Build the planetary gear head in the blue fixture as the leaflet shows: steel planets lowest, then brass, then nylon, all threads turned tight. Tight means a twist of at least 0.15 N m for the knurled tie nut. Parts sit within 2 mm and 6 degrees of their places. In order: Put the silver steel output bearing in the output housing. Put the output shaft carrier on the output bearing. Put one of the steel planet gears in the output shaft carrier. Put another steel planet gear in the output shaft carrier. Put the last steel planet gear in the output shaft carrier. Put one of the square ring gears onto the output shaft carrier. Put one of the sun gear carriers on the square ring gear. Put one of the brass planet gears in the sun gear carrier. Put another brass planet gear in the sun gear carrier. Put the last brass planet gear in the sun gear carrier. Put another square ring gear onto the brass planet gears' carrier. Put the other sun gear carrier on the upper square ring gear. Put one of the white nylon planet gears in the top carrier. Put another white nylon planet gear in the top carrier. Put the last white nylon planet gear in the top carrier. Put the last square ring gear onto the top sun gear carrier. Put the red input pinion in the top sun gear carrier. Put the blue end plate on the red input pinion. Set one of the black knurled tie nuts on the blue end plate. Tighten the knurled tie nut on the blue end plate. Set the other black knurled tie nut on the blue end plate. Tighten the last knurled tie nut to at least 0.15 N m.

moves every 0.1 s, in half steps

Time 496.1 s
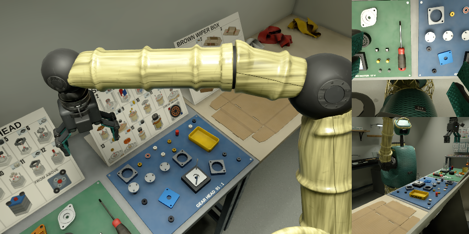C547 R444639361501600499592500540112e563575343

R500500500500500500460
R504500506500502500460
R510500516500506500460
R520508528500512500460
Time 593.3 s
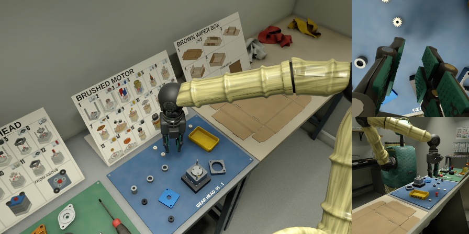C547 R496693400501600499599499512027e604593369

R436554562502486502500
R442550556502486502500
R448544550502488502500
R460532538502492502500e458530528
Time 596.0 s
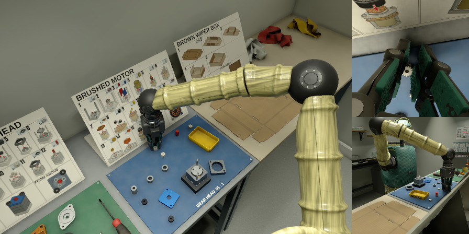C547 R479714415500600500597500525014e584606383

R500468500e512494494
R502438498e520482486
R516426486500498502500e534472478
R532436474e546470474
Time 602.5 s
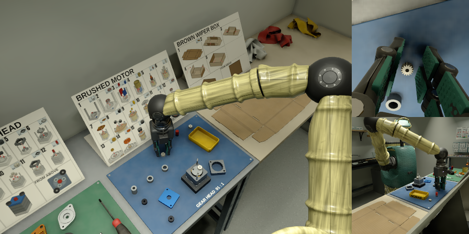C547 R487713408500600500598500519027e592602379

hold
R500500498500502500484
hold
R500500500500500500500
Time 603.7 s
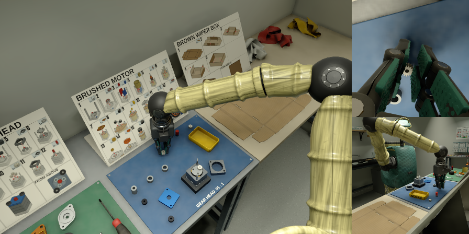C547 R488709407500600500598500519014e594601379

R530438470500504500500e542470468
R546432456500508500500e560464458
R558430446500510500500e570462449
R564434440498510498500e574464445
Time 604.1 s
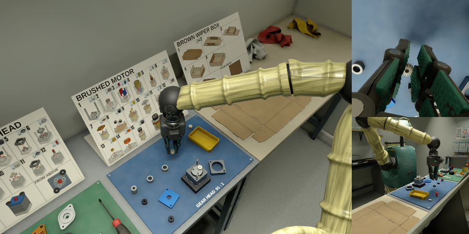C547 R499694398499600501599501513014e606594370

R562440438498510498500e572472447
R562452440498510498500e572478449
R562466440498510498500e568482454
R558478444498508500500e562488460
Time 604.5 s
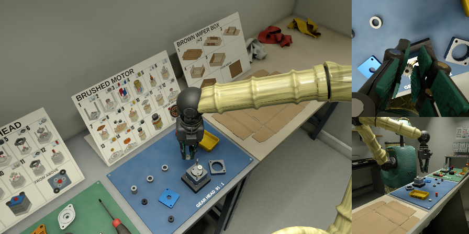C547 R512685385499600500600501506014e621589359

R550488452500508500500e554494466
R538496464500506498500
R526498474498504498500
R512500486
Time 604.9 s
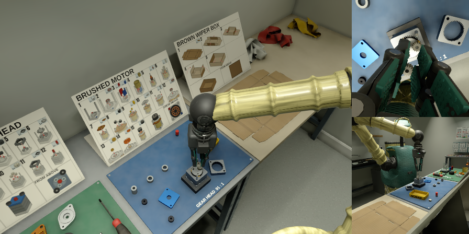C547 R519684378500600500600500502014e631588353

hold
R500500500
hold
R500502500
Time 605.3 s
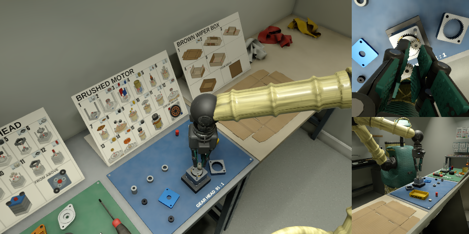C547 R520684377500600500600500502014e631588352

R498516500
R498530500
R498538500e490508514
R498538500e492508516
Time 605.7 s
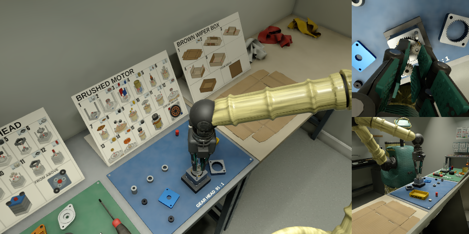C547 R519690378500600500600500502014e630588354

R500532500e492506512
R500522500e494504506
R500514498e496502504
R500508500e498502504
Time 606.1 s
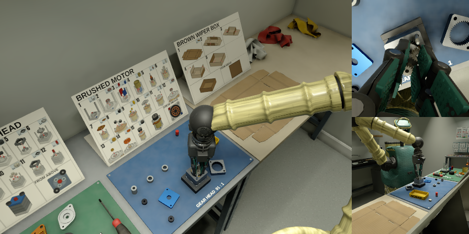C547 R519695377500600500600500502014e628589356

R500506500
R500506500
hold
R498500498
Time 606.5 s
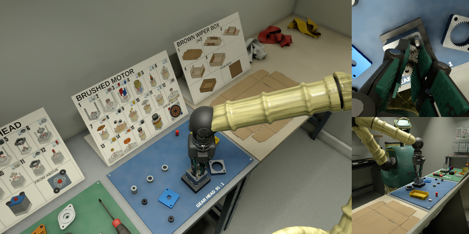C547 R520696378500600500600500502014e628589357

hold
hold
hold
R500500500500500500510
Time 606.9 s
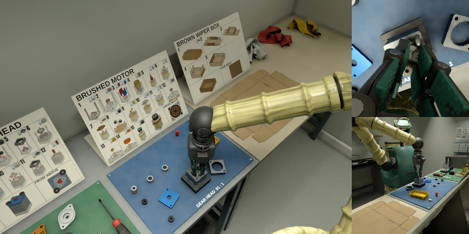C547 R519696377500600500600500502014e628589357

R500500500500500500506
hold
hold
R500488500
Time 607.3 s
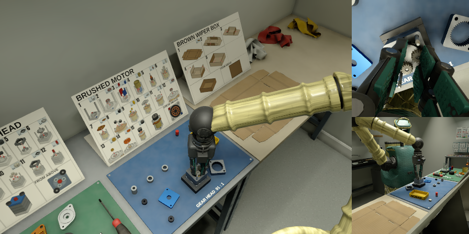C547 R520696377500600500600500502020e628589357

R500464500
R498452508500498500507e512496488
R498458528500496500500e510506502
R496474554500492500500e502514516
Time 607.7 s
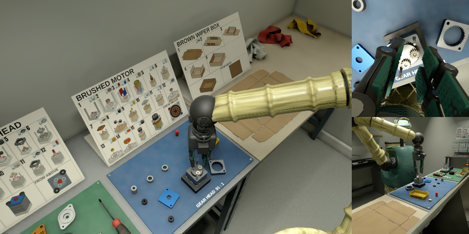C547 R519687382500600500600500504027e630589355

R495488576500486500500e496522530
R495500586500484500500e490526538
R495510590502484500500e486528540
R495518592502484498500e482530544
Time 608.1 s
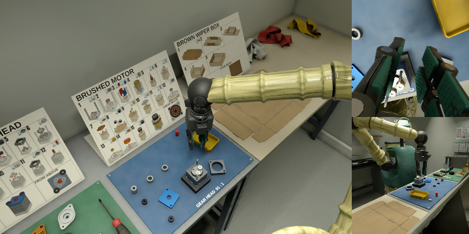C547 R518687400500600500599500515027e628594362

R493524592502484498500e478534546
R493530592502484500500
R495536592502484500500
R495538590502482500500e476536544
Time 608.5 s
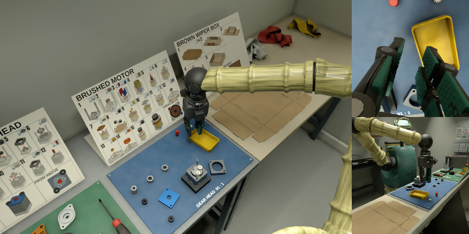C547 R517694420500600499596500527027e623602372

R493540592502482500500e476542546
R495540588502484500500e474540542
R497536578502486500500e474536536
R496532564502488500500e478530530
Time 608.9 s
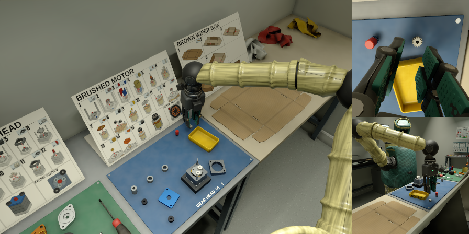C547 R516702438500600499592500538027e618610381

R496530550502492500500e482526524
R496524532502494500500
R498514514
R498506502
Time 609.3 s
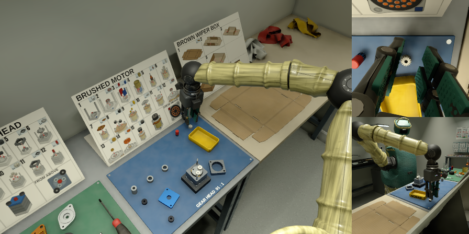C547 R515707444500600500591500542027e615615385

hold
hold
hold
hold
hold
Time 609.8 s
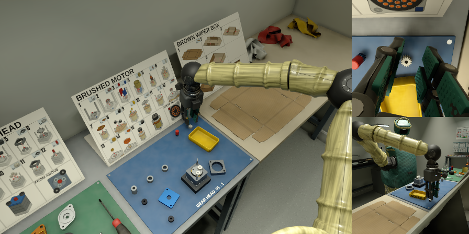C547 R515707444500600500591500542027e615615385

R498512498
R498526498
R498528498
R498522498
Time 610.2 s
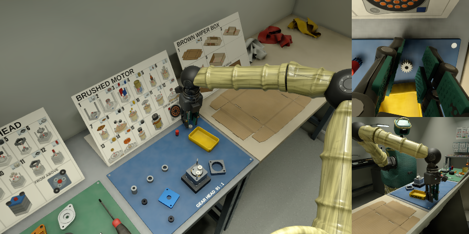C547 R515712444500600500591500542027e614616386

R498514498
R498508498
R500504500
hold
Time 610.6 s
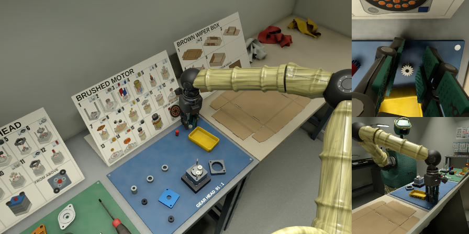C547 R515714443500600500591500542027e614616386

R500500500500500500483
hold
hold
hold
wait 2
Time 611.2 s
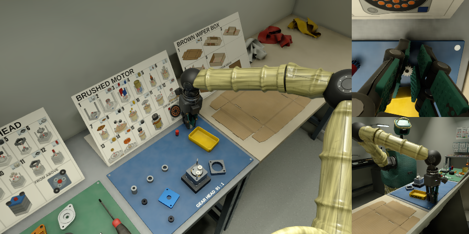C547 R515714443500600500591500542014e614616387

R500468498e508494494
R500438494500502500500e512482484
R500426474500510500500e514468474
R500436450500522500500
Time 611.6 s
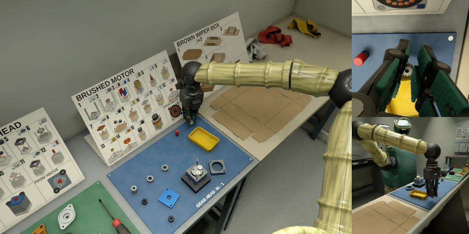C547 R515704441500600500592500539014e616613383

R501444426500532500500
R503450408498540500500e522446450
R503454398498544500500e522446446
R501460396498544500500e518448444
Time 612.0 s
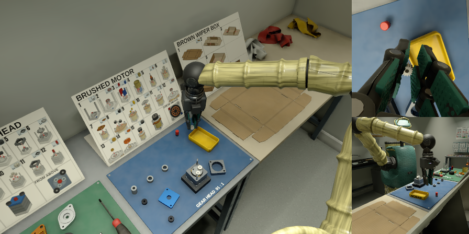C547 R516692423500600501599500512014e620601373

R501468398498544500500e514448442
R501472398498546500500e512448440
R503476398498544500500e510452440
R503482398498544500500e506452438
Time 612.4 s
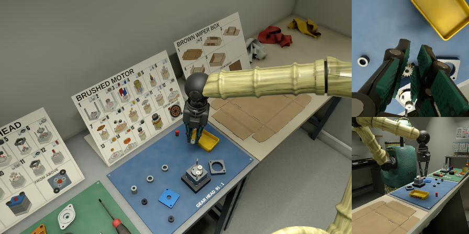C547 R516686402500600501598500479014e623590360

R501486408498540500500e502458442
R499490420498536500500e500464448
R502494438498528500500
R502496456498520500500
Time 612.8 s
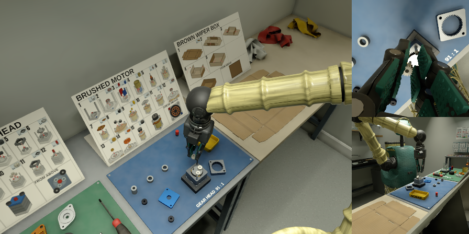C547 R517684384500600501589500454014e623582348

R500498476498510500500
hold
hold
hold
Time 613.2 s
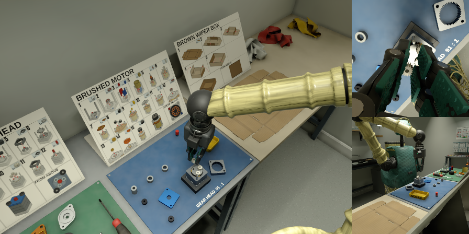C547 R517684381500600500587500450014e623580346

R500516498
R500532500
R500540500e492506516
R500540500e494508518
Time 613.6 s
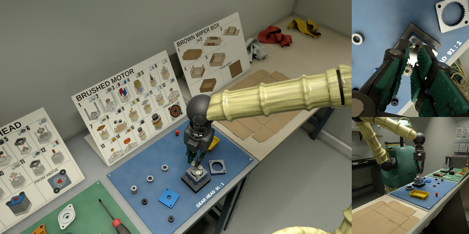C547 R517689381500600500587500450014e622581348

R500532500
R500522500
R500512500
R500508498
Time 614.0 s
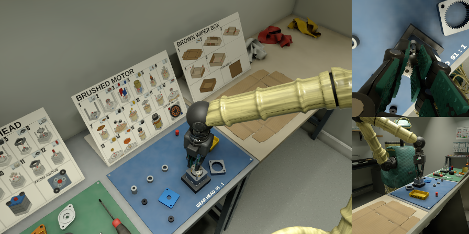C547 R518695381500600500587500450014e620582350

R498506498
R498504498
hold
hold
hold
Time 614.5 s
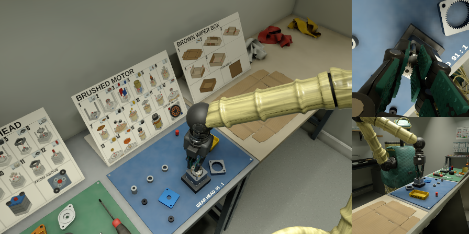C547 R517696381500600500587500450014e620582350

R500500500500500500510
R500500500500500500506
hold
hold
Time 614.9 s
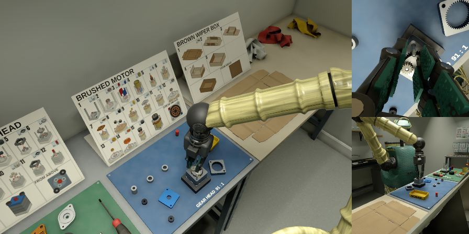C547 R518696381500600500587500450020e620582350

R500486498
R500462498e516496488
R504446500500490500540e528502490
R510448502500470500540e540514500
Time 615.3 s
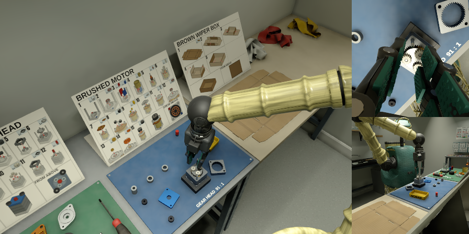C547 R518688381500600500589500455034e623581348

R518456508500448500540e552530514
R526460510500428500523e562544526
R532466510500416500500e564552532
R532472510502412498500e560554532
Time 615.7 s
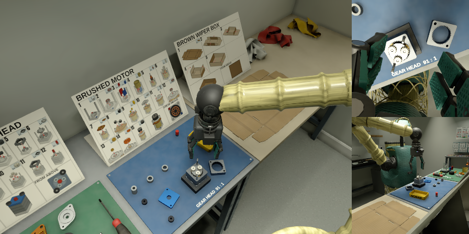C547 R524679383499600500600501508069e636590353

R530478510502414498500e552554530
R530486510500412498500e548556530
R532494512500412498500e544556528
R530500512500414498500e540554528
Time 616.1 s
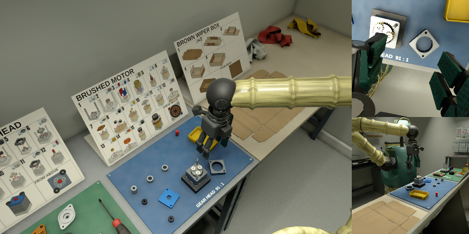C547 R531677386500600500574500567069e646602359

R530506512500414500500e538554526
R530516510500414500500e538554524
R528524510500418500500e532554522
R526532510502424498500e528552522
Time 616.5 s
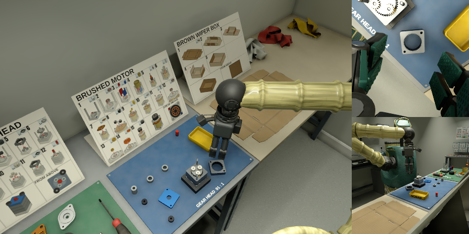C547 R537681388499600500521501598069e655614364

R520540508502438498500
R514548504500454500500
R508558502500470500500
R504568502
